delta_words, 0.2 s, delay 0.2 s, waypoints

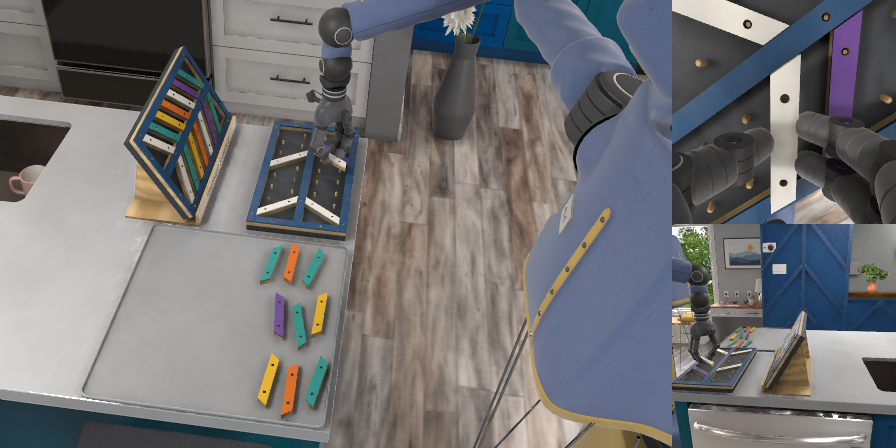R 61 1161 1539, 1 100 -1, 70 0 71, 14, tips 0 -19 176, 15 17 178, -15 19 178. Base. Camera 2149, 4 67 74, 100 -6 0

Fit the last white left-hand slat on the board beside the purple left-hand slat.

R right 2 down 5 away 5 tipaway 0 close 14t500513495i500489496m500490497 B500500500
